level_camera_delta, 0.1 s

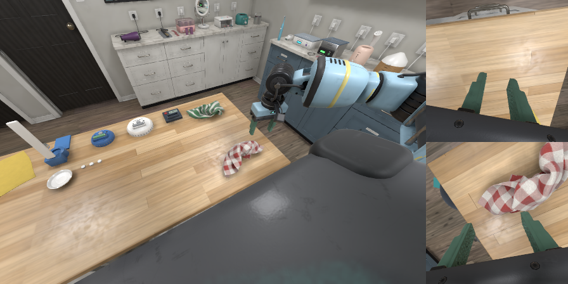R 190 422 418, -2 100 0, -97 -2 -25, 68. L -593 397 -58, -13 98 12, -98 -12 -14, 31. Base. Head -28 50. Camera 1388, 0 76 64, 100 0 0

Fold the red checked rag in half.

R515502500500498498500 L500500500 B500500500
